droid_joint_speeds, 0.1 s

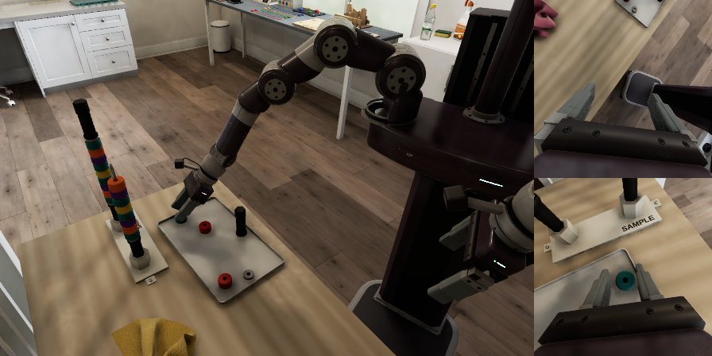R joints 61 68 48 37 116 24 38, 403 -641 45, 60 -33 -73, -49 -87 -1, 45. L joints -6 31 -3 117 37 41 77, 420 60 327, -5 -40 -92, -98 -16 12, 94. Torso joints 812. Base. Camera 873 60 763, -63 -49 -60, -61 79 0

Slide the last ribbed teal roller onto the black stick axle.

[0.00, 0.17, -0.09, -0.09, -0.01, -0.01, 0.02, 0.53, 0.00, 0.00, 0.00, 0.00, 0.00, 0.00, 0.00, 0.00, 0.000, 0.000, 0.000, 0.00]
